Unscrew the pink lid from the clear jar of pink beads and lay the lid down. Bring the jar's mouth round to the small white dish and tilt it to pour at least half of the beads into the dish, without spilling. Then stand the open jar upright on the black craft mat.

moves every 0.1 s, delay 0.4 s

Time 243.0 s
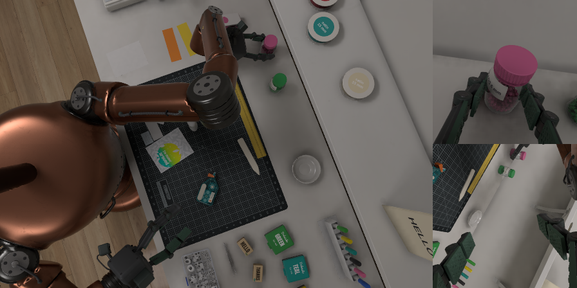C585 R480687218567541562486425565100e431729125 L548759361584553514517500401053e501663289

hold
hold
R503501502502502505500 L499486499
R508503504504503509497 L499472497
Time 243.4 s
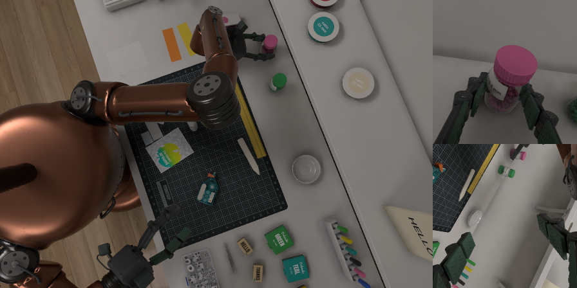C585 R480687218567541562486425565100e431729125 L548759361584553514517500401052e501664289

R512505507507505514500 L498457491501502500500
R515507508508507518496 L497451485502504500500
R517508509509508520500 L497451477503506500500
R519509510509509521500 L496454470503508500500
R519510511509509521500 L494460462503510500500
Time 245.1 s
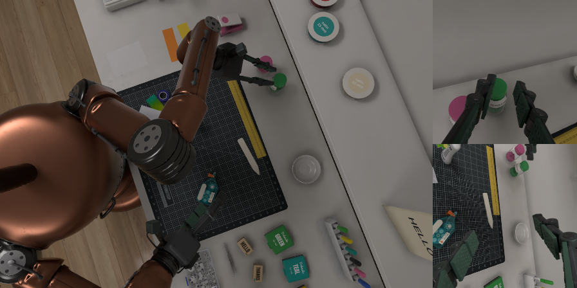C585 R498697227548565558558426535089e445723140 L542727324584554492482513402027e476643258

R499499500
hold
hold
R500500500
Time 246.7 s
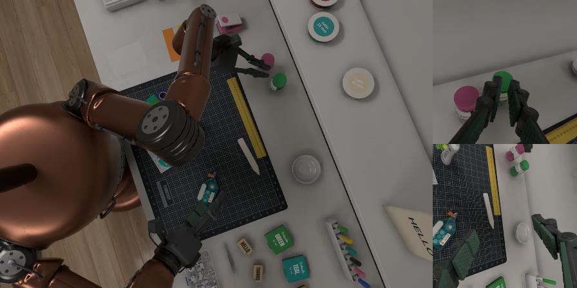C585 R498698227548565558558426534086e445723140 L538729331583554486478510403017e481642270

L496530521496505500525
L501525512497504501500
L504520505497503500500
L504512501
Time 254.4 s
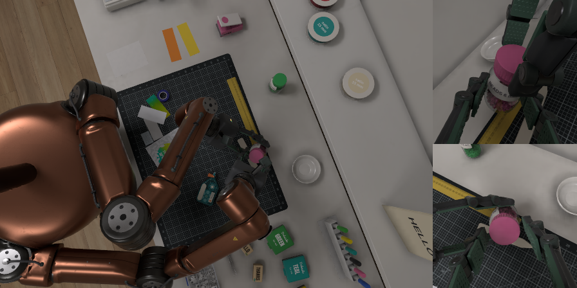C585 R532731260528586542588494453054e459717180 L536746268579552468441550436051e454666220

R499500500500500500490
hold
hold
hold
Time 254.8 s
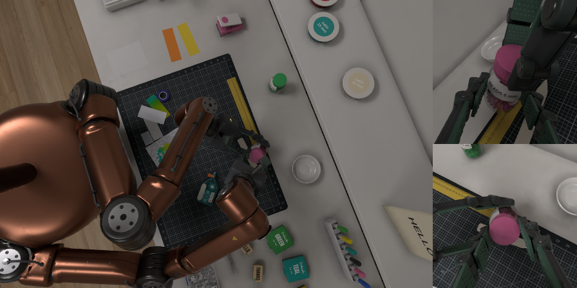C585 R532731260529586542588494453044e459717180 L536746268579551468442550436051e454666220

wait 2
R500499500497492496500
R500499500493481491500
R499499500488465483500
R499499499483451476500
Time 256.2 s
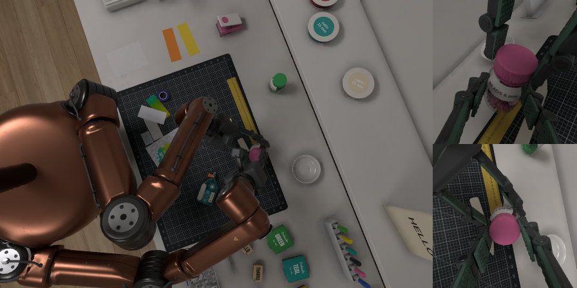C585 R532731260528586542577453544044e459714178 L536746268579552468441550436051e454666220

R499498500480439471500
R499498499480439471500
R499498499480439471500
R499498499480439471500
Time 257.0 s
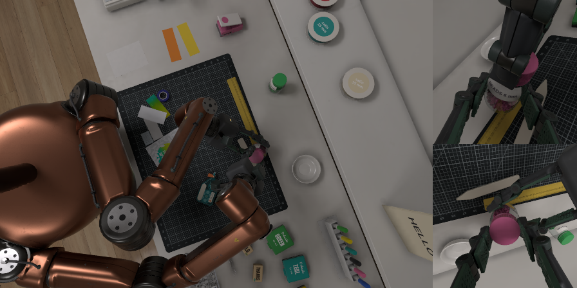C585 R532731259529586542440482578044e459710174 L536746268579552468441550436051e454666220

R499498499480439471500
R499498498480440471500
R499498498479440471500
R499497498479440471500
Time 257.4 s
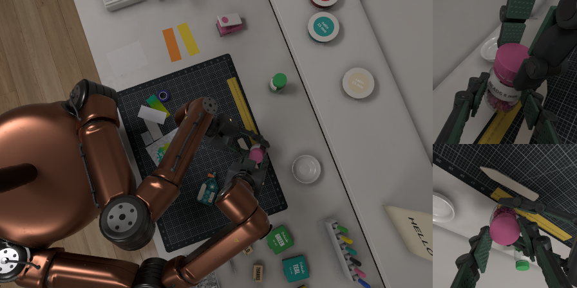C585 R532730259529586542405522521044e459709174 L536746268579552468441550436051e454666220

R499497499479439471500
R499497499480440472500e500497500
R499497499482446475500
R499497498485455478500
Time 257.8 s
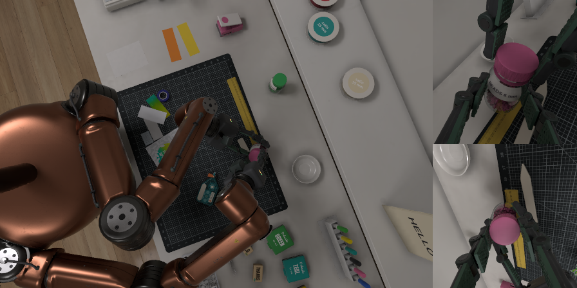C585 R532730259529586542427548452044e459707172 L536746267579551468441550436051e454666220

R499499500490470485500
R499499500
hold
hold
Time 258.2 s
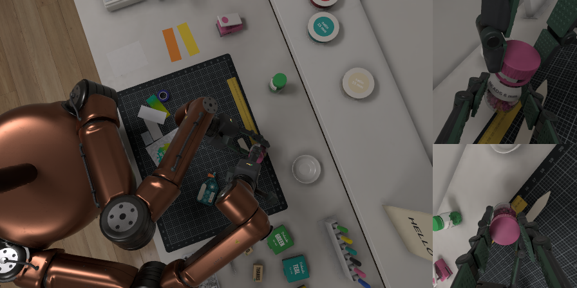C585 R532729259528586542489546412044e459706172 L536746268579552468441550436051e454666221

hold
hold
R496491492500502501500
R491483482500505503500
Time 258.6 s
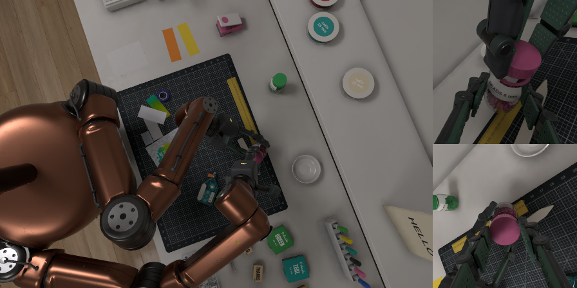C585 R532729259529586542511540409044e459705172 L536746268579552468441550436051e454666221

R485480466497508507500
R481484454493509511500
R480494447489509514500
R481504446485509515500
R482515447483509516500
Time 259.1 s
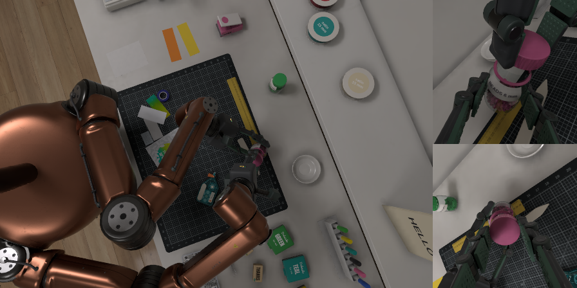C585 R530726256529587541507541409044e458704170 L536746268579552468441550436051e454666221

R484523448482509515500
R485532449482509515500
R486541451483509513500e497500491
R487549456486509511500
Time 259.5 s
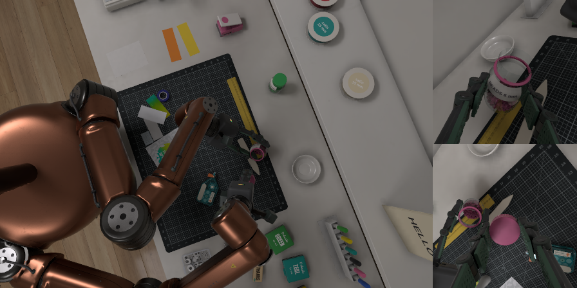C585 R524725239519594528493529405044e456698164 L536746268579552468441550436051e454666221

R489554463490509508500
R492554472494508505500
R495549481497507503500
R497539490
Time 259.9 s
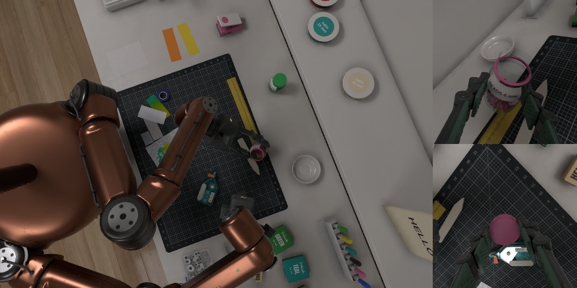C585 R519736222506600507480508402044e455696161 L536746268579552468441550436051e454666221

R498528495499504500500
R498519498
R499513499
R499507499500501500500
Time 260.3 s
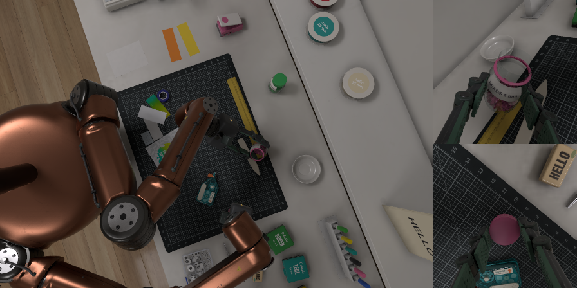C585 R517753213500600500471500404044e454703156 L536746268579552468441550436051e454666221

R500503500
hold
hold
R500501500500500500518
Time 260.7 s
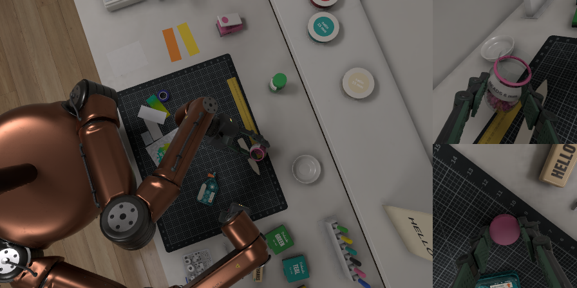C585 R517760212500600499468500405044e454707154 L536746268579552468441550436051e454666221

hold
hold
hold
hold
hold
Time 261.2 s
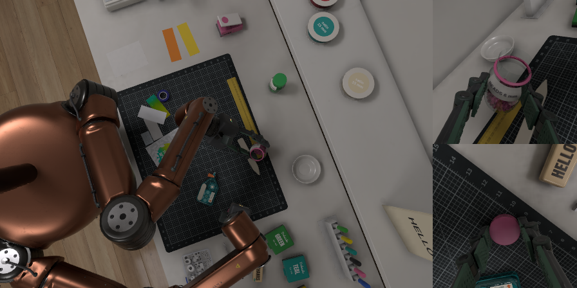C585 R517760212500600500468500405045e454708154 L536746268579552468441550436051e454666221

R499497500500500500505 L501499500500499499500
R498487499501500499500 L509499501501497496500
R497474497502500499512 L518498502502495492500
R493459492504500496500 L532496503504491489500
R488449487507500494508 L542493503506488487500e489521486
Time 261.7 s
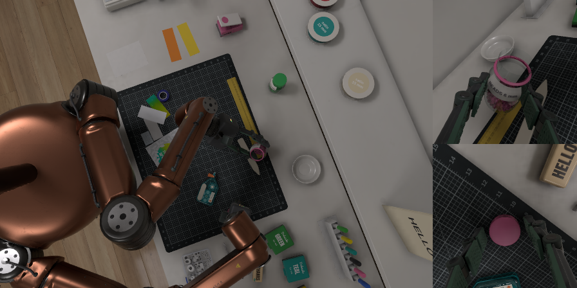C585 R517760212500600500468500405062e454708154 L536746268579552468441550436051e454666221

R483444481510500491500 L549490503508484488500e482520484
R479445477513500489509 L551489502510482490500e480517485
R477452476515500487500 L550490501512481493500e481513487
R478459475517500486507 L548491501513480496500
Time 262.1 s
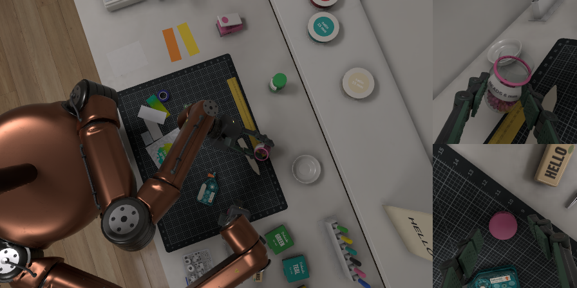C585 R516754211501600502468502405074e453705152 L541746268584547473448555435051e453669219

R479467477517499486500 L544493501514480500500
R480473478518499486505 L540496500514481503500
R482479480517499486500 L536502500514482506500
R483483481518500486504 L531506500513483507500
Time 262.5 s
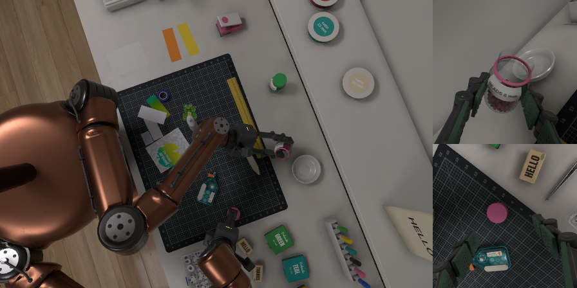C585 R510736205514598515469518407087e444701137 L558743269592538493467567434051e449675215

R485487483517500486500e456535467 L524507500511486507500
R486491485517500486500 L516506500508490506500
R489494488514500488500 L509503500505494505500
R492497491511500491500
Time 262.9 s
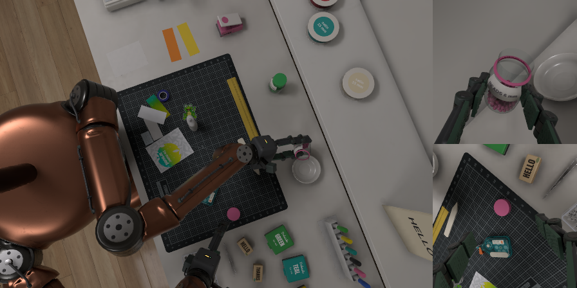C585 R503726197530589534475541412095e430707120 L572742270590539518479577439051e449673215

R495498495
hold
R499499500501500499500
hold
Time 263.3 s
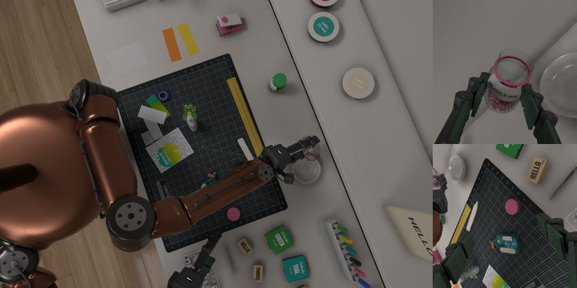C585 R499723192543576549483560422099e415718110 L579745269584543535481581445051e455668220

hold
hold
hold
hold
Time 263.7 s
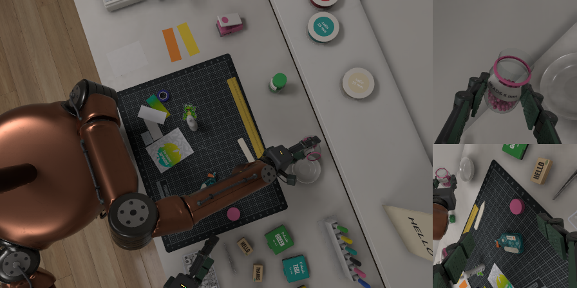C585 R498722191547571553486565426099e411722108 L579745269583544536480582446051e456666222

hold
hold
L500501501504502501500
L501502502509505502500
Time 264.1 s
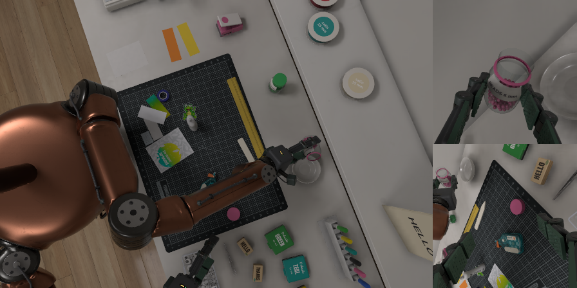C585 R498722191547571553486565426099e411722108 L579745269583544535480582446051e456666221

L502503503515507504500
L503504503518509505500
L504504503521510506500
L504504502522510506500
L504503500522510506500
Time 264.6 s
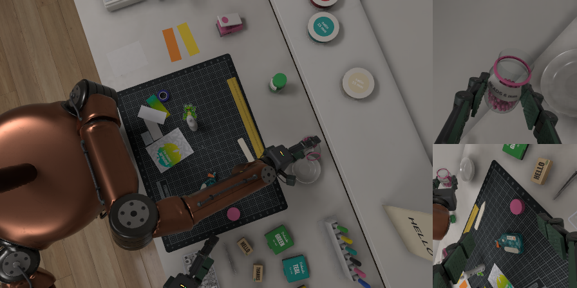C585 R498722191547571553486565426099e411722108 L579746270583543535477584451051e456667221

L504503500522509506500
L504502499522509506500
L505503498522509506500
L505502496522509506500
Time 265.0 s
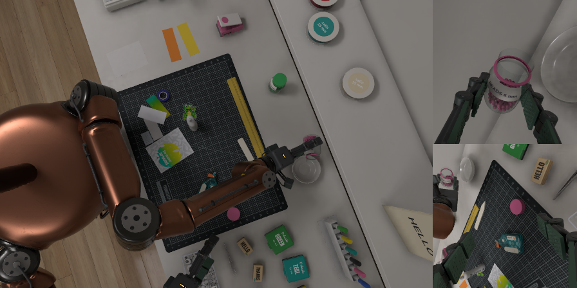C585 R498722191547571553486565426099e411722108 L581747271584540536467591475051e456673219

L505502495522509507500
L504502494522509507500
L504500492522509507500
L504499492522509506500
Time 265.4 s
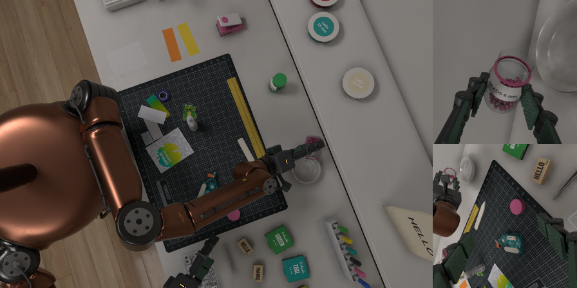C585 R498722191547571553486565426099e411722108 L582748270585537536459591502051e456679217

L504498492521508506500
L503497492519507505500
L502496493517506505500
L502495493516506505500
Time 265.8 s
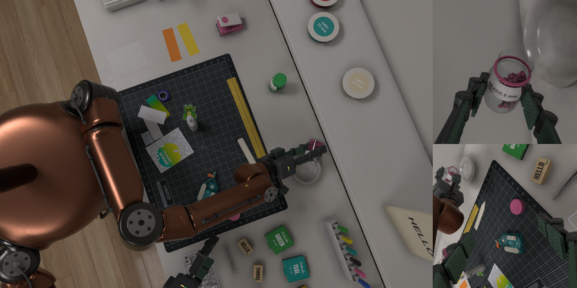C585 R498722191547571553486565426099e411722108 L584749268586535537454584529051e456682216

L502495494514505504500
L502496495513504504500
L501496495512504503500
L501497495511504503500
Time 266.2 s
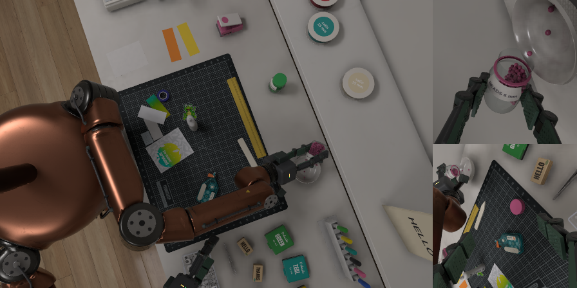C585 R498722191547571553486565426099e411722108 L585748265587532537452572550051e456683215

L501497495510504503500
L501497495510503503500
L501497496509503503500
L501497496509503503500
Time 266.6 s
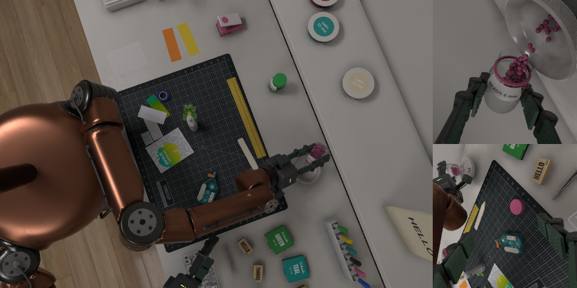C585 R498722191547571553486565426099e411722108 L586747263588531537452561563051e456681216

L501498496509503503500
L501498497508503502500e499502499
L501498497508502502500e498503498
L501498497507502502500
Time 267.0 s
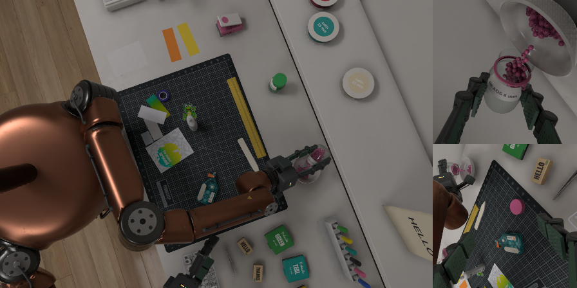C585 R498722191547571553486565426099e411722108 L586746262588530537453552571051e456681216

L501498497507502502500
L501498497506502502500
L500498498506502502500
hold
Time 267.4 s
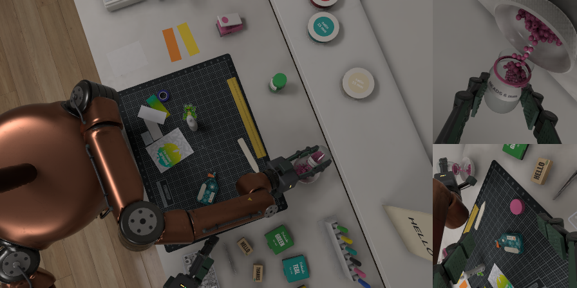C585 R498722191547571553486565426099e411722108 L586745261588528537453544577051e456681216

hold
hold
hold
hold
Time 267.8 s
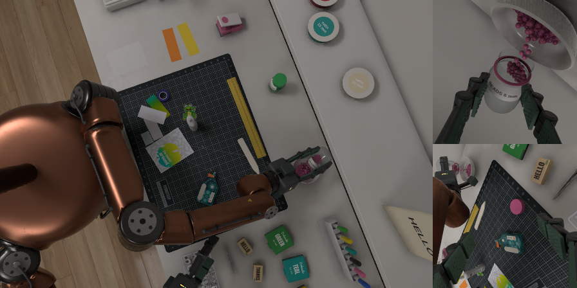C585 R498722191547571553486565426099e411722108 L587745260589528537454537581051e456681216

hold
hold
hold
hold
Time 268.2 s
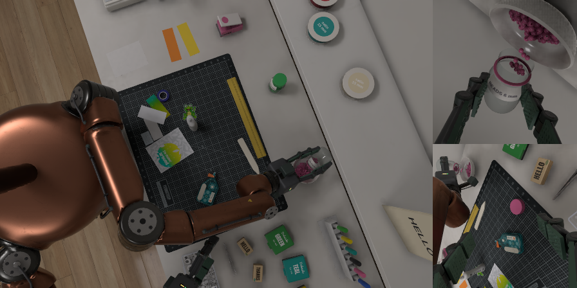C585 R498722191547571553486565426099e411722108 L587745260589528537454536582051e456681216

hold
hold
hold
hold
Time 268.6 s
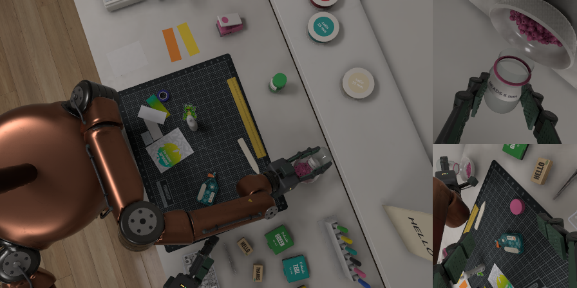C585 R498722191547571553486565426099e411722108 L587745260589528537454536582051e456681216

L499500502496499499500
L498501504491497497500
L498502507485495495500
L497503508481494494500
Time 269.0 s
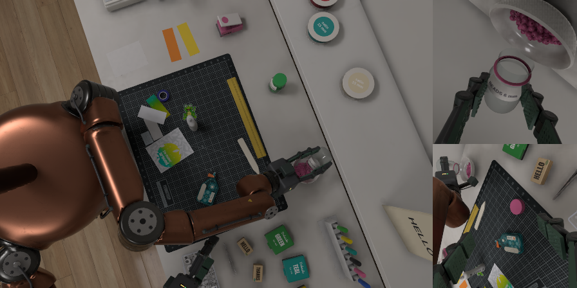C585 R498722191547571553486565426099e411722108 L587745260589528537454536582051e456681216

L497504510479493494500
L496504510478493494500
L496503511477492493500
L496501510477492493500
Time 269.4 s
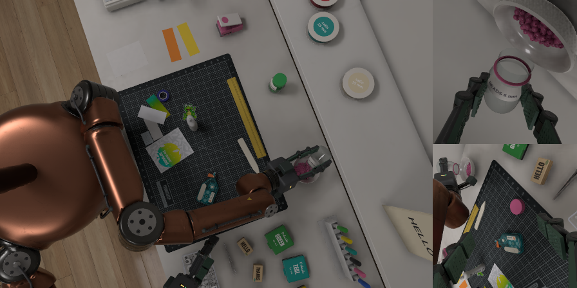C585 R498722191547571553486565426099e411722108 L586746261588529537453546575051e456681216

L496498510478492493500
L495496509478493494500
L494493508478493494500
L492491507477495494500
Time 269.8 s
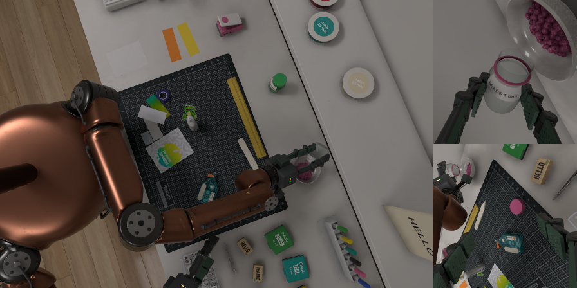C585 R498722191547571553486565426099e411722108 L585747264587532537452567557051e456682215

L490489505476497494500
L488488503476499494500
L487486499476501495500
L486485496476503496500
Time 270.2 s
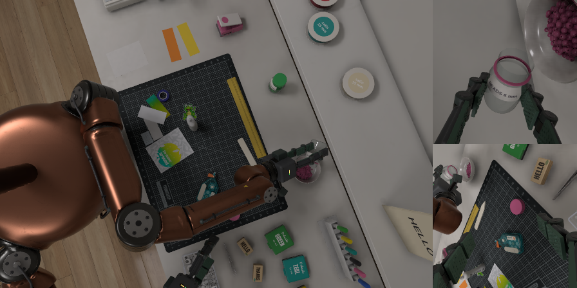C585 R498722191547571553486565426099e411722108 L584746267587535536453582534051e455681216

L486485494476505497500
L486486493477507498500
L486488491477508499500
L485488490477509500500
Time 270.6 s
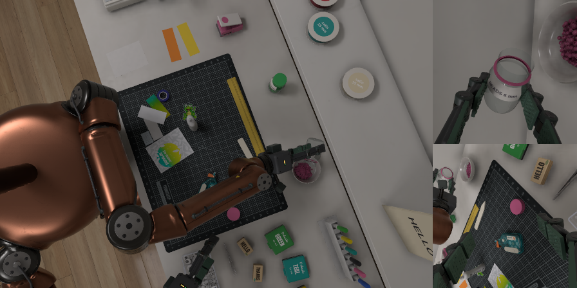C585 R498722191547571553486565426099e411722108 L580742267589538527459590509051e452678215

L484490488477511502500
L483491487478511503500
L482494486478512504500
L481495485479512505500e509483512
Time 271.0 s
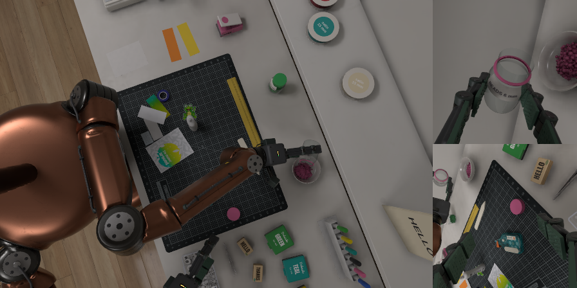C585 R498722191547571553486565426099e411722108 L575738265591541510461591488051e449673215

L480497484479512507500e511495508
L480498483480512508500e511505503
L479501482480512510500e512505503
L479502481481512511500e514506504
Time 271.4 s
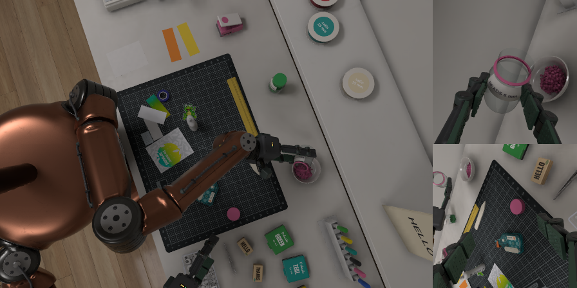C585 R498722191547571553486565426099e411722108 L570735260589543488455585470051e450664220

L478504480481511513500e514502506
L478506478481510514500e514505505
L477509477482509515500e513506504
L478512476483508516500e513505505
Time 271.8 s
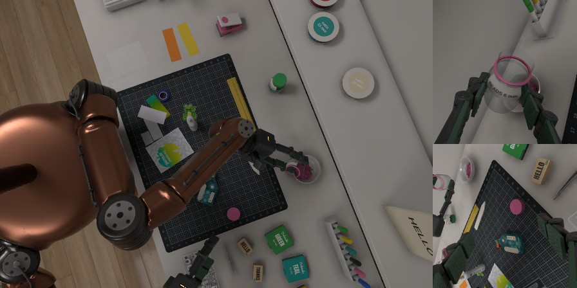C585 R498722191547571553486565426099e411722108 L563734255582546466444572459051e453664221

L478513475484507517500e509510500
L478515475484505518500e507510499
L478518474485502519500e503510497
L480520474485499520500e501514494
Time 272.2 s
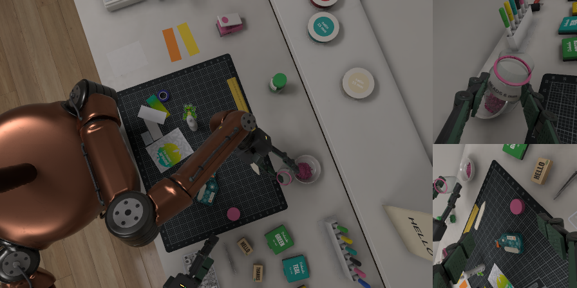C585 R498722191547571553486565426099e411722108 L556736247570549448429552452051e457665223

L482521477486496520500e498511494
L484523480488494519500
L485527481491494515500
L486528482494495510500
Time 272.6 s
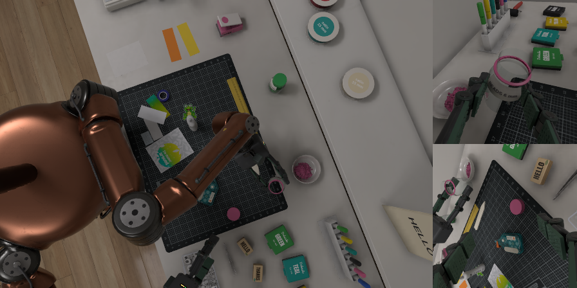C585 R498723190547571553486565426099e411722108 L549742239558551436419527449051e460668223

L488526486
L491523491
L495517496
L497512498
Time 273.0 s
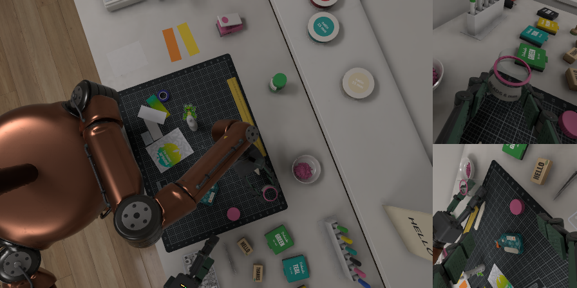C585 R498723191547571553486565426099e411723108 L543750232551553432419503442051e459671221

L499507500
hold
hold
hold
